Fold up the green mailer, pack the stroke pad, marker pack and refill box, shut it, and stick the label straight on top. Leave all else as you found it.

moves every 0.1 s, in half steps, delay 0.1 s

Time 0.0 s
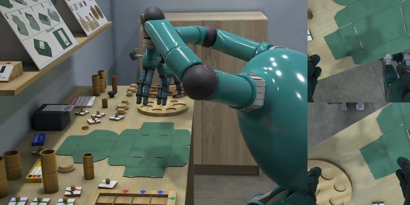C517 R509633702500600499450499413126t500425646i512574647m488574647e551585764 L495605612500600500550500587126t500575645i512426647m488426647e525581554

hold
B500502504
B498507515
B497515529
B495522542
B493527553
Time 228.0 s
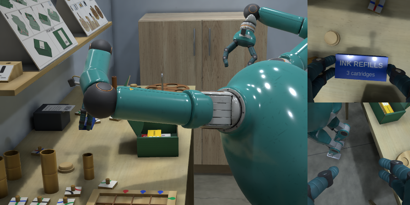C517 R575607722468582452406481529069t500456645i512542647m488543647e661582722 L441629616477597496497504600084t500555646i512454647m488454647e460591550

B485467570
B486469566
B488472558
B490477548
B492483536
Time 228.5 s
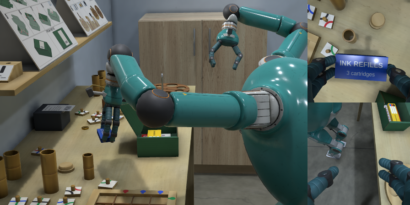C517 R562607726482582446402481504069t500456645i512542647m488543647e643582750 L461628588479597490471504596084t500555646i512454647m488454647e501591527

B495490522
hold
hold
hold
hold
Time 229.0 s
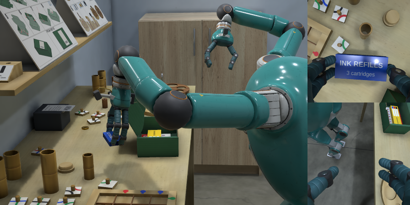C517 R559607725484582445402481500069t500456645i512542647m488543647e640582753 L464629584479597489467504594084t500555646i512454647m488454647e506591525

hold
L540502513500508500500
L579504523500516500500
L593504526500520500500
L594504528498520499500
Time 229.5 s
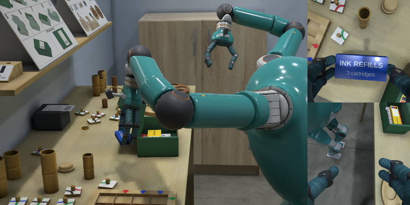C517 R560607725484582445402481500069t500456645i512542647m488543647e640582753 L475629588478597491475504597084t500555646i512454647m488454647e507590524

L592504528498520499500
L591504532501520498500
L580506549501520498500e475492538
L563508566499518497500e457494565
L535508583499514497500e449492586
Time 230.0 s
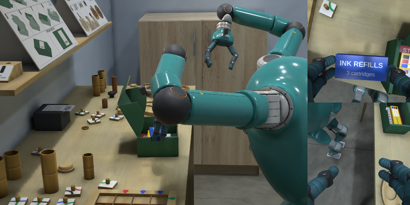C517 R560607725484582445402481500069t500456645i512542647m488543647e640582753 L498630598477597494493504600084t500555646i512454647m488454647e506588527

L512508594501510498500e454484594
L496506597501506498500e466474592
L492506597501506498500e472482594
L490508596e475496595
L488512596502504501500e484492594
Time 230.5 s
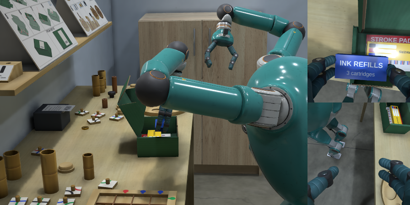C517 R560607725484582445402481500069t500456645i512542647m488543647e640582753 L500633626478597495501505600084t500555646i512454647m488454647e493584557

L483516596e492484585
L482516587
L491510554
hold
L500500500
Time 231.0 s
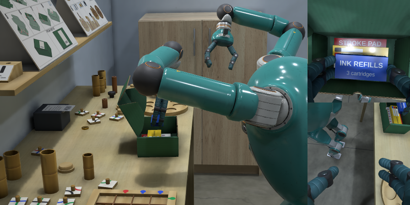C517 R560607726484582445402481500069t500456645i512542647m488543647e640582753 L497636644477597496502505600084t500555646i512454647m488454647e492583574

hold
L498502499
L490518498
L482534497502498501500
L484548498
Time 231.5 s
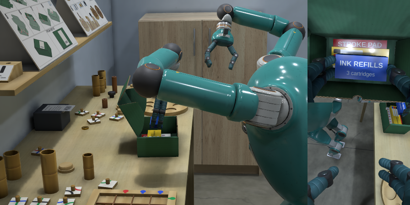C517 R560607726484582445402481500069t500456645i512542647m488543647e640582753 L496638643477597496502505600084t500555646i512454647m488454647e491584573

L492556499
L498544499
L500528500
hold
L500504500
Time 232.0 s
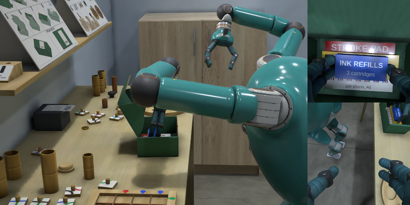C517 R560607725484582445402481500069t500456645i512542647m488543647e640582753 L494649643477597497502504600084t500555645i512454647m488454647e490591572

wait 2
Lt500494500i500505500m500505500
Lt500499500i500500501m500500501
Lt500502500i500498500m500498500
Lt500502500i500497500m500497500
Lt500503500i500496500m500496500
Lt500506500i500491500m500490500
Lt500507500i500490500m500486500
Lm500486499
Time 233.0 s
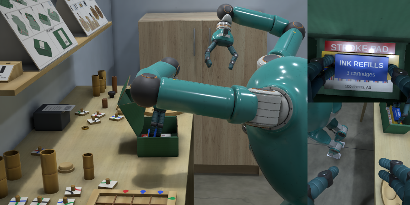C517 R560607725484582445402481500069t500456645i512542647m488543647e640582753 L494649643477597497502504600096t500560645i512447647m488448647e490591572

Li500496499m500490499
Lm500499500
Lm500503500
hold
L500490500498500499500m500503500
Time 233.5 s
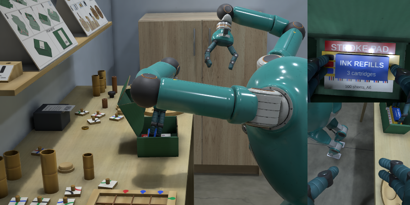C517 R560607725484582445402481500069t500456645i512542647m488543647e640582753 L494649643477597497502503600107t500564645i512441647m488439646e490591572

L500472500t500499500
L502460501t500497500
L503456499t500496500
L503464499
hold
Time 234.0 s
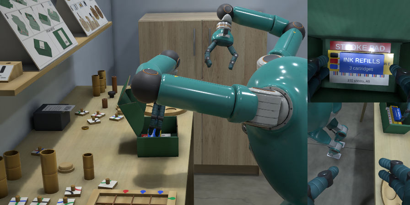C517 R560607725484582445402481500069t500456645i512542647m488543647e640582753 L494641643477597497502504600104t500562645i512441646m488440646e491586572

L500496500
hold
hold
R463512484495500496500t500492500i500508500m500508500 L513460499500512500500t500496500i500505500m500506500
R425524468488500493500t500483500i500517500m500517500 L523422496500526500500e514454492
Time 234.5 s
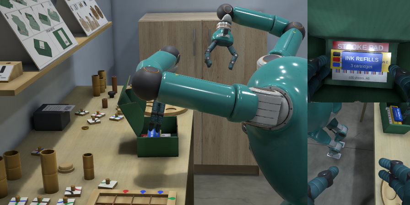C517 R559607725484582445402481500069t500456645i512542647m488543647e640582753 L495639643477597496503504600103t500561645i512441646m488440646e491586572

R408530461486500491500t500478501i500524500m500521500 L519408494498544499500t500496500i500505500m500506500
R411530463486500491500t500476500i500523500m500522500 L511414493496558500500t500497500i500504500m500504500
R411528463486500493500t500472493i500525494m500525494 L507414492496564500500e516460474
R411528463488500493500t500476490i500524490m500525490 L505414491498564499500t500497500e521454472
R412530461488500493500 L505414493498564499500t500501500m500502500e519462477
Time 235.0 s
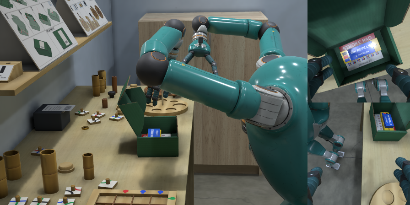C517 R532616714492574433400491501126t500419641i512578643m488577644e610584763 L499612642478597507554506584090t500555645i512447646m488448646e496572566

R412530461486500493500t500493496 L502418494496566500500t500497501i500505501m500504501e514474486
R412530461486500493500t500497499 L490426498496564499500t500498500i500501500m500500501e515474488
R415532460488502491500t500498499 L471438504498564495500m500499500e510482497
R424540452491502495500 L441462514498562489500t500499500e496504516
R435548446493500495500 L416484524497558484500e492508533
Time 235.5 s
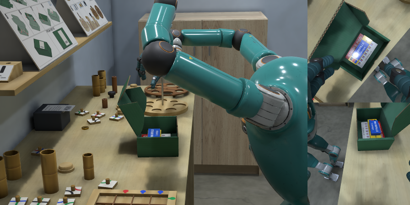C517 R509625702498566425400498502126t500410636i512588637m488588638e584591762 L493594643489598516592504539087t500553645i512449647m488448647e498567565

R450556439 L405496531497554484500e494504551
R464560436 L407502532499552485500e498500563
R476562433502502501500 L429526525499542487500e496510556
R476564431 L451550516500530489500
R480558433497500501500 L478568507499516491500
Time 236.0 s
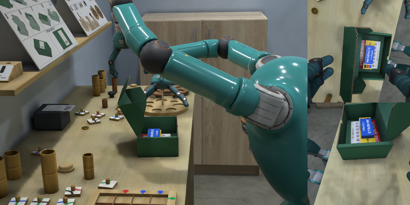C517 R499641684499566425400501502126t500410636i512588637m488588638e568599758 L472598649510598514599490498087t500553646i512449646m488448646e496570579

R486548439493500502500 L497574501500506494500
R492528463e480514490 L507574498500502496500
R499510487497500501500 L510570497500500496500
L506546500
L502518501501500498500
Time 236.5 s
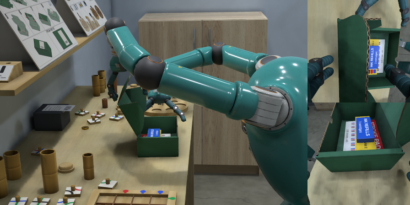C517 R497649675499563422400500502126t500410636i512588637m488588638e564603756 L473617649516598513599485496087t500553646i512449646m488448646e493580575

hold
hold
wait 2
L498498499
hold
hold
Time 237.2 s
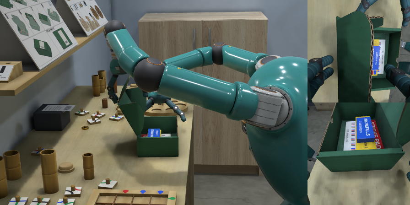C517 R497648675498563422400500502126t500410636i512588637m488588638e564603756 L473617649516598514599484495087t500553646i512449646m488448646e492580575

hold
R499508487491500501500
R497514473483500500500 L502500501
R497518467479500499500 L515496501499498502500
R497518469480500501500 L528492500
R497512480487500501500 L522492499501498503500
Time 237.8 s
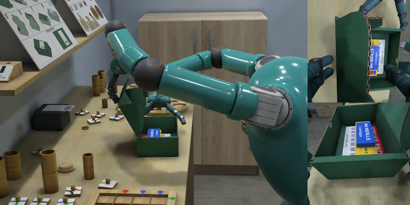C517 R497651670499555416400500502126t500410636i512588637m488588638e562608755 L474616649516598513599485496087t500553646i512449646m488448646e493580575

hold
L502500501500500500500
hold
L500500500
hold
Rt500509506i500492505m500493505
Rt500513508i500488508m500490507
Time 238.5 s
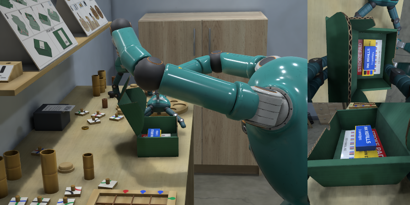C517 R496652668498550413400500502126t500410636i512588637m488588638e562611755 L477615649514598514599486497088t500553646i512448646m488448646e493579573

Rt500513508m500490507
Rt500511505i500493504m500489506
Rt500498499i500500499m500501499
R501500498t500501500i500497501m500500499
Rt500504501i500494502m500499500
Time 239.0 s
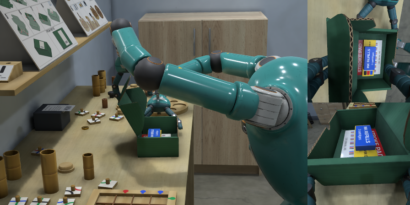C517 R496652668498550413400500502126t500421643i512581642m488577644e562611755 L477615649514598514599486497088t500553646i512448646m488448646e493579573

Rt500506502
Rt500507503i500493503m500495502 L504498500
Ri500493504m500496502 L511496500
Rt500508504i500491505m500494503 L523496500500498506500
L540500500500498513500
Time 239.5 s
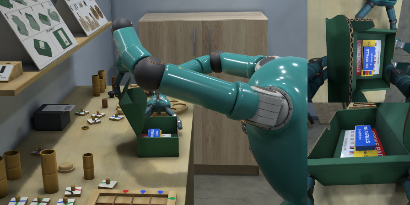C517 R496652668498550413400500502126t500423644i512579644m488575645e562611755 L480615649513598514599488497088t500553646i512448646m488448646e493579572

Rt500509504i500490504 L553502501500498517500
L559506501500498517500e508480478
L559510501500498513500
Ri500493503 L558510500500498506500
L554510499500500496500
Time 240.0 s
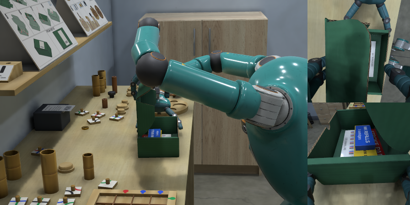C517 R496652668498550413400500502126t500422644i512577644m488575646e562611755 L493617649500599514600500499088t500553646i512448646m488447646e494575568

L552508498501502485500i500501501m500501501
L544508497500504472500m500502501
L535510498498506459500
L524508498499506461500
L511506500501504479500i500501500m500503500
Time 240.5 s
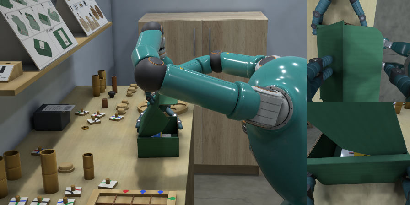C517 R496652668499550413400500502126t500422644i512578644m488575646e562611755 L506619649522597513597478496088t500553646i512448647m488447647e493578568

hold
Lm500503500
L500500500m500503500
L492508499500498496500t500492500i500507500m500501500
L477522500500494487500t500488500i500511500m500500501
L475530499500492496500i500511500m500499500
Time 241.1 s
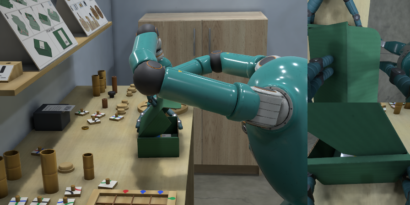C517 R497652668499550413400500502126t500422644i512578644m488575646e562611755 L506619649528595513596472495086t500552646i512449647m488448646e492581568

L492526499500496517500t500493500i500496500e503492493
L506518500499498536500t500502500i500502500m500504500e509472493
L511516500499498542500t500502500i500503499m500505500e510472497
L508518501499500544500t500501500i500507499m500506500e509472499
L504516501500500545500t500497500i500506500m500505500
